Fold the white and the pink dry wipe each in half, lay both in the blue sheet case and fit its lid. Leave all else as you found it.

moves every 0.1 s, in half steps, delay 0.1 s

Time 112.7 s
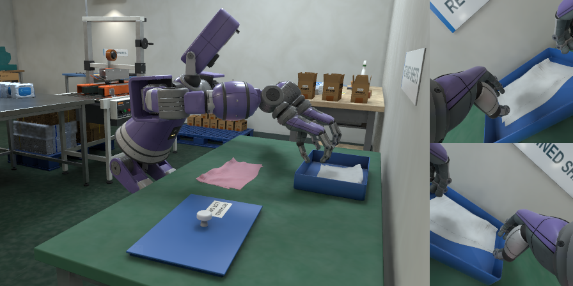C513 R576568510520598491589478460032t515523624i521570625m504570625r488571622e472532519 L595568552520597491411522540032t515476624i521430626m504430625r488429622e565542641

R389502516504498508500e403498481 L391502515505500509500e496500492
R385508515504500508500 L388508515505500509500e493506484
R388510515504500508500 L389508513504500508500e493494484
R389510516504500508500 L391508515505500507500e491470482
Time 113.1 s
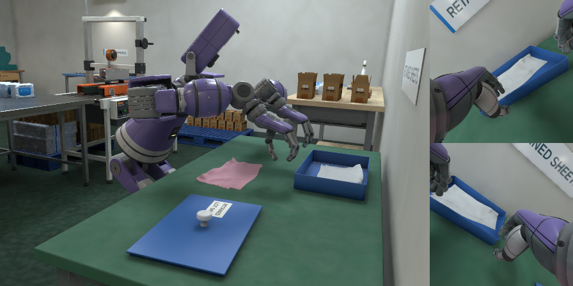C513 R553568513516598493590483460032t515523624i521570625m504570625r488571622e451531515 L573568555515599493410517540032t515476624i521430626m504430625r488429622e565542640

R387512516505500509500 L388510515505500507500e488450477
R386512514505500509500 L388510515504500508500e483440473
R386512514504500508500 L389512516504500508500e479436472
R389510516504500508500 L391510515504500508500e468432464
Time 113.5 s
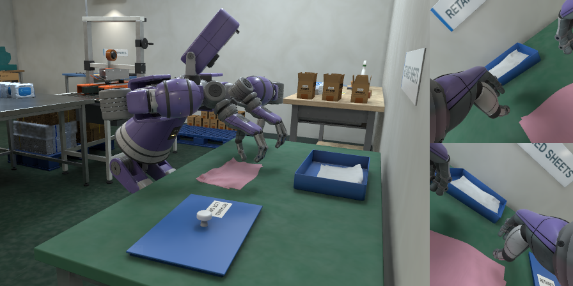C513 R529571516511599495590488459032t515523624i521570625m504570625r488571622e430533516 L550571558511599495409512540032t515476624i521430626m504430625r488429622e563534636

R392510516504500508500 L393510514504500508500e462432461
R399512514e448510520 L402512513e459448462
R414518511503498505500 L417516510503500505500e466480462
R427524508 L431522509e472500467
